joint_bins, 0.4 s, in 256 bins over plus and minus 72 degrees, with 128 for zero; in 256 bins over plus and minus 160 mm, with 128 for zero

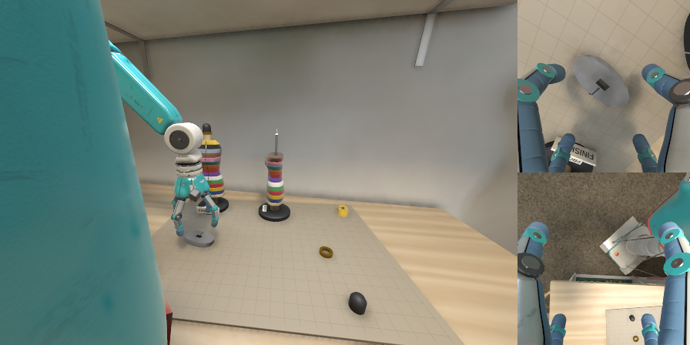R joints 131 62 -91 98 -37 115 151, 311 -221 510, -28 -20 -94, -9 98 -19, 126, tips 0 -73 123, 72 0 123, 0 72 123, -72 0 123. L joints 30 110 -76 127 -101 42 -112, 217 505 71, 0 -1 -100, -81 -59 1, 98, tips 0 56 123, 56 0 123, 0 -55 124, -56 0 123. Torso joints 516. Base. Head 56 18. Camera 129 77 334, 54 78 -31, 82 -57 0

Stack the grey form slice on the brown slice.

128 128 128 128 128 128 128 255 128 128 128 128 128 128 128 128 128 128 128 128 127 127 127 128 125 126 129 199 128 128 128 128 128 128 128 128 128 128 128 128 128 128 128 128 128 128
